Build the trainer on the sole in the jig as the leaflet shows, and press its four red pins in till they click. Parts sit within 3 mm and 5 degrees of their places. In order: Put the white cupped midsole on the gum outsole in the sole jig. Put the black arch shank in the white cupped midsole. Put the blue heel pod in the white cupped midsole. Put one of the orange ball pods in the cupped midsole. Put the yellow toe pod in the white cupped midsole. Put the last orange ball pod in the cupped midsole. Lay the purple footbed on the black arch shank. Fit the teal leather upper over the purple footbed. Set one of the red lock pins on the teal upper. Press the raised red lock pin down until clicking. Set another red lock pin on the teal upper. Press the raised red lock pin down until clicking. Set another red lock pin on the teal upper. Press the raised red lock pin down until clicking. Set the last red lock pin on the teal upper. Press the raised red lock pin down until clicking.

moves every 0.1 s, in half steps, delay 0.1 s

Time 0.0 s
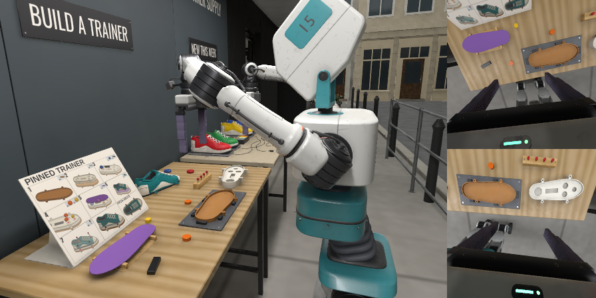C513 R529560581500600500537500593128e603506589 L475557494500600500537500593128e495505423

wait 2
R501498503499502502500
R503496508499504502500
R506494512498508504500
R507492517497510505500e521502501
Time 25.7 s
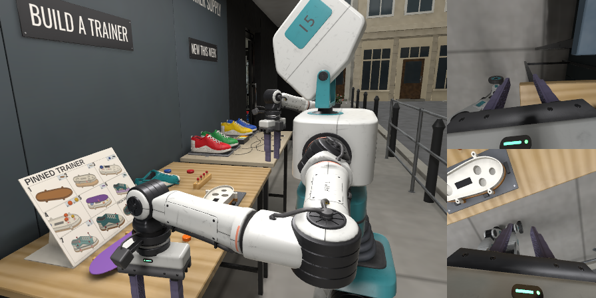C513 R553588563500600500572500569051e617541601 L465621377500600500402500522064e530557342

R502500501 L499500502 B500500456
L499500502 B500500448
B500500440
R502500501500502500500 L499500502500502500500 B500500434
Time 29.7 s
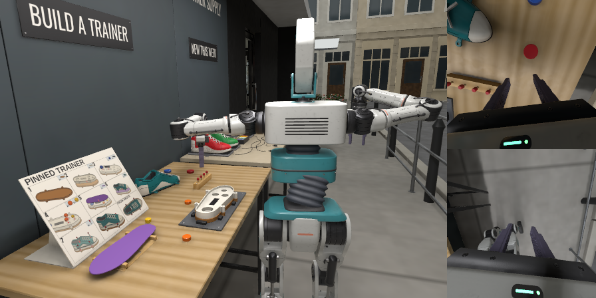C513 R670589627500600500586500448051e723541577 L467621663500600499495501600064e450556591

hold
L499498497
R500500500
hold
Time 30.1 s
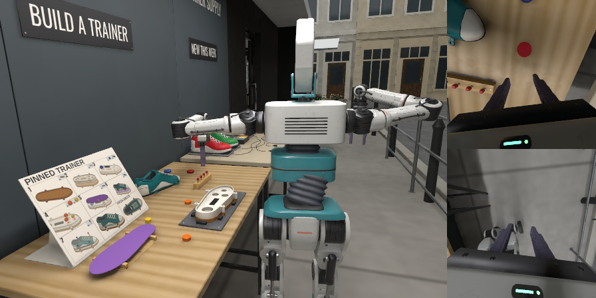C513 R671588627500600500585500448051e723541578 L467620664500600500496500600064e450557591

hold
hold
L478498505
L453498511
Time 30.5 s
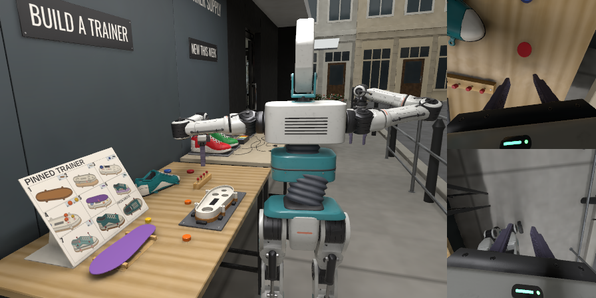C513 R670588628500600500585500448051e723541578 L467620664500600500496500600064e450557591

L430498516
L414498519
L403498522500498500500
L400498523
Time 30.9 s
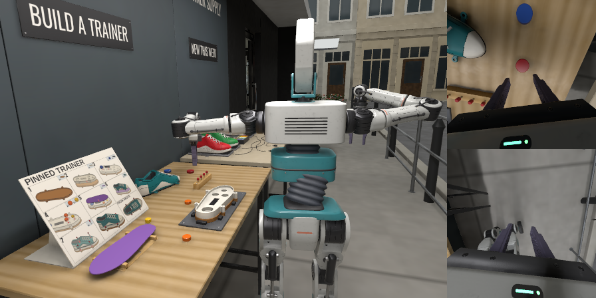C513 R670588628500600500585500448051e723541578 L450620668500600500496500600064e450555594

L400500523
L400502523
L405508523501498503500
L415514519
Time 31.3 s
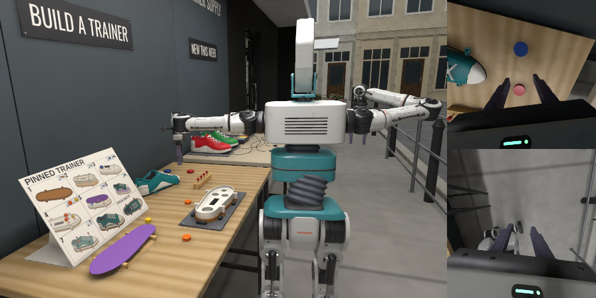C513 R670588628500600500585500448051e723541578 L428620673501600500494501600064e452550604

L443524513
L474528508
L492520503
hold
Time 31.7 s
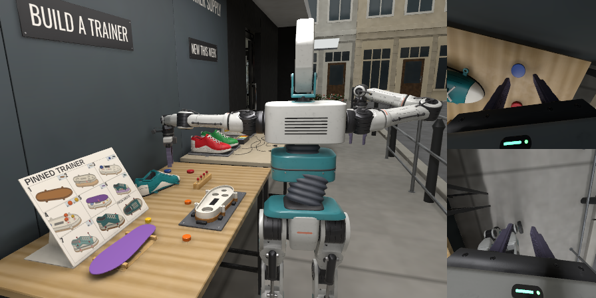C513 R670588628500600500585500448051e723541578 L418625676500600500494500600064e454549611

hold
hold
L489504495
L478508490
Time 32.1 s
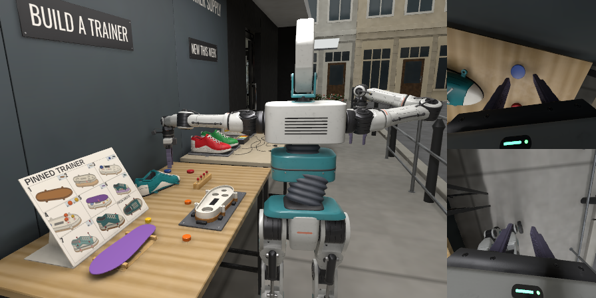C513 R670588628500600500585500448051e723541578 L417625676500600500494500600064e453549610

L478516490
L484520492
L491522496
L498520499
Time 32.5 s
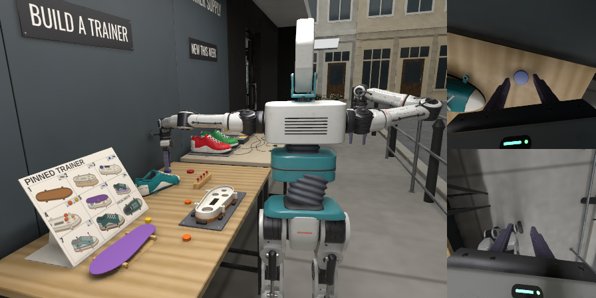C513 R670588628500600500585500448051e723541578 L413629673500600500494500600064e454550612

L500512500
hold
hold
L500500500500500500460
L500500500500500500460
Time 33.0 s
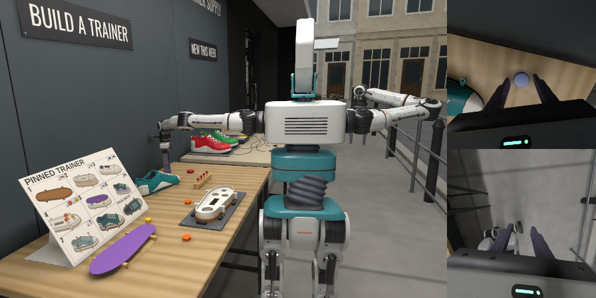C513 R670588628500600500585500448051e723541578 L413631673500600500494500600064e454550612

L500500500500500500460
L500500500500500500460
L500500500500500500490
L500500500500500500490
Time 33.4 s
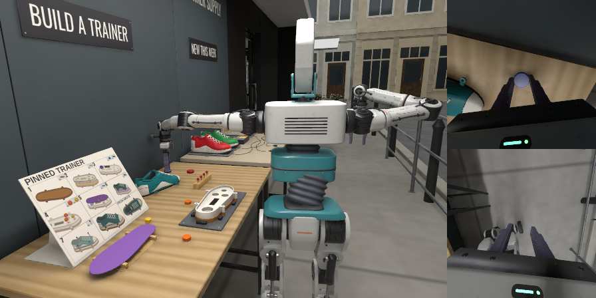C513 R670588628500600500585500448051e723541578 L413631673500600500494500600042e454550612

L500500500500500500490
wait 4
L504478500
L516458499500496500500
L547450494500486500500
L576452490500478500500
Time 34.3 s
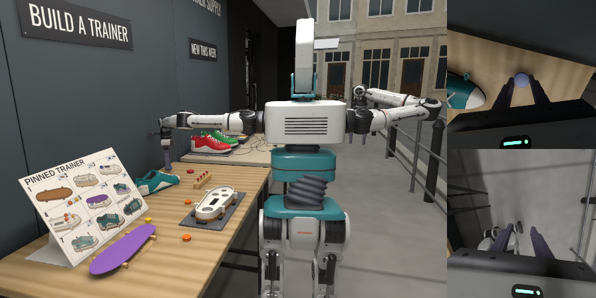C513 R670588628500600500585500448051e723541578 L418624673500600500489500599042e452550606

L591460490500472500500
L599470488499470497500
L604476487499470497500
L605480488499468497500e501512480
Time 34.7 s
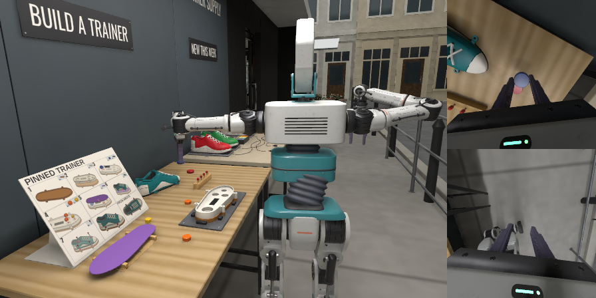C513 R670588628500600500585500448051e723541578 L436617671499600501470499595042e450552597

L605484488499468497500e499510488
L605488488499470497500e500504496
L606490487499470497500e501502503
L608490487499468497500
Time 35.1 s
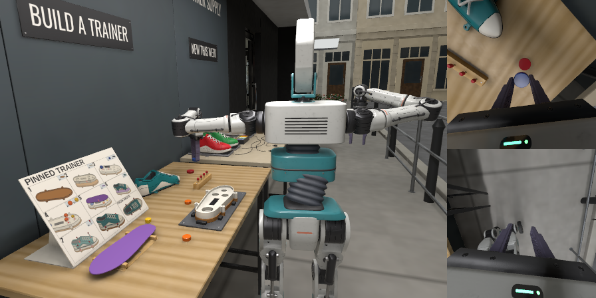C513 R670589628500600500585500448051e723541578 L462613668498600501446498584042e450554594

L608492487499468497500
L608492487499468497500
L607492489499468497500
L607494489499468497500
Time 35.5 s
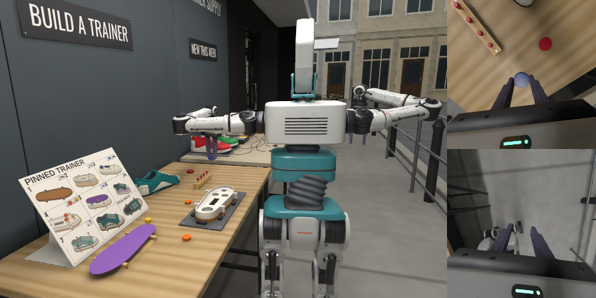C513 R670588628500600500585500448051e723541578 L486611665498600501427498568042e451551599

L607494489499468497500
L605494488499470497500
L605494488499470497500e523466564
L605494488499468497500e529458569
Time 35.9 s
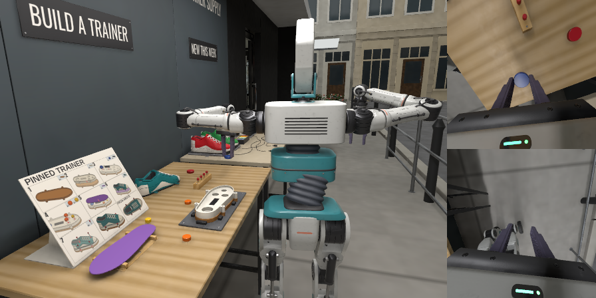C513 R670588628500600500585500448051e723541578 L507610663499600500414499552042e453547609

L605496488501466498500e536456573
L605500488501468498500
L601502488499470497500
L593504491499472497500
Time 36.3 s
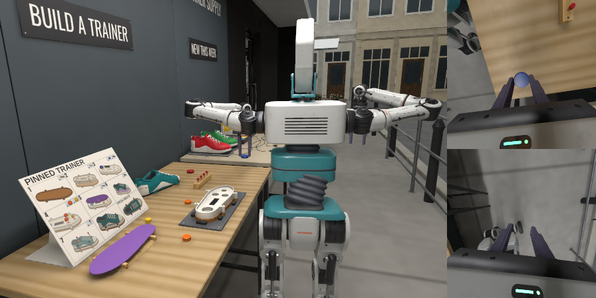C513 R670588628500600500585500448051e723541578 L533609660499600500404499527042e465536630

L570510493501478498500
L544514497501486498500
L521508499
L504502500
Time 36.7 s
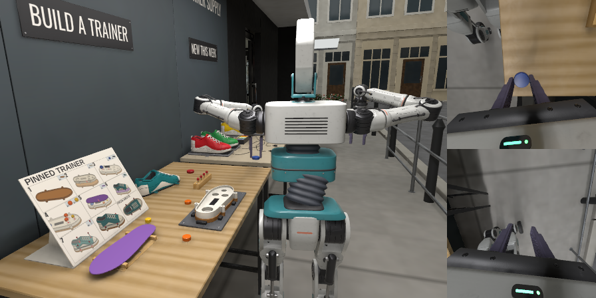C513 R671589628500600500585500448051e723541578 L543611659499600500401499516042e472534638

hold
hold
B498500500
B490500500
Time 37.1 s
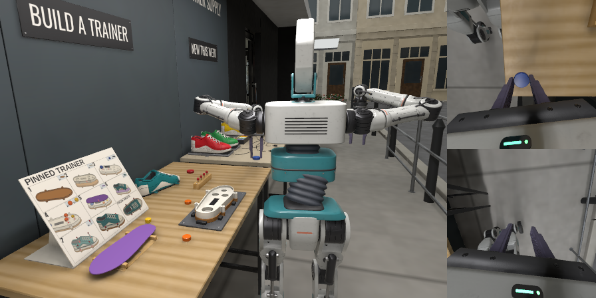C513 R670589628500600500585500448051e723541577 L543611659500600500401500516042e472534638

L500500500500498500500 B475500500
B461500499
B456500499
B460500499
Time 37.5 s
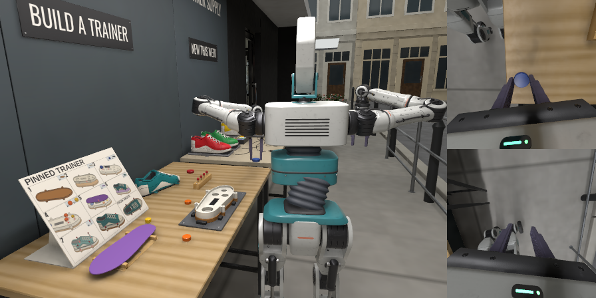C513 R668588612500600500585500448051e721541563 L541611644500600500401500515042e470534624

B473500500
B489500501
B500500504
B503500511
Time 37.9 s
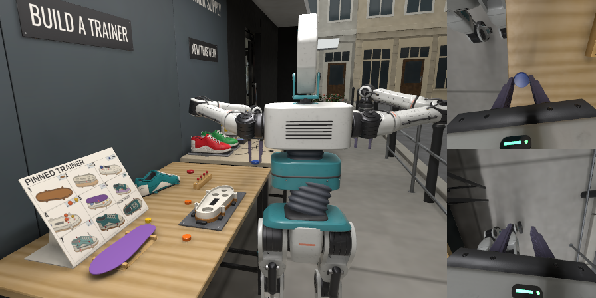C513 R667588606500600500586500448051e720541556 L540611636500600500401500515042e468534616

L500500500 B502500519
B500500526
B499500533
R499500502 L498500499 B499500539
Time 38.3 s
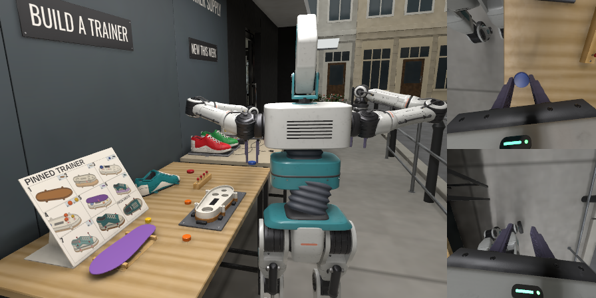C513 R662588613500600500589500455051e718541567 L533611633500600500400500507042e463534607

B500500546
B500500552
B500500557
B500500562
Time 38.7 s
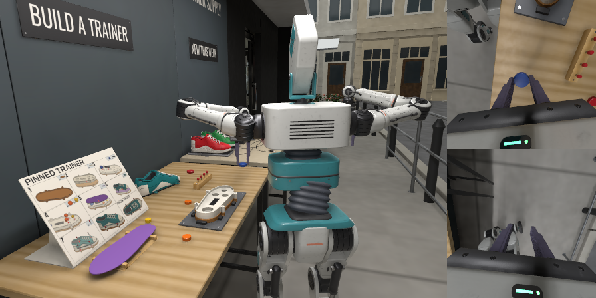C513 R650588625500600500595500470051e713541589 L519611624500600500400500491042e454534587

B500500567
L498500499 B500500571
R498500499 B500500574
B500500577
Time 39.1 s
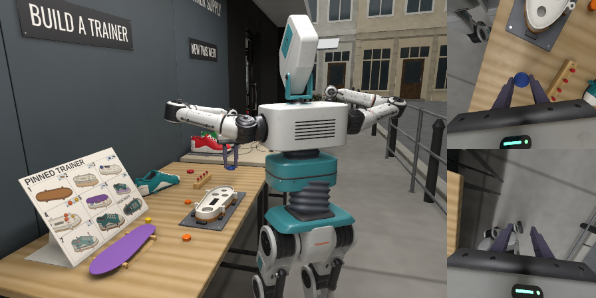C513 R630588638500600500600500491051e699541616 L503611608500600500405500469042e448534558

B500500579
B500500580
B500500581
B500500581
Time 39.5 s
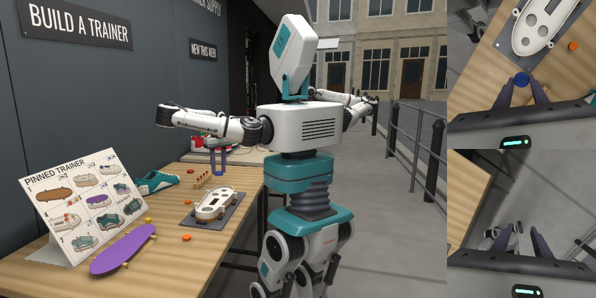C513 R605589647500600500599500517051e677541643 L489611587500600500415500447042e448534524

B500500580
B500500579
B500500577
B500500575
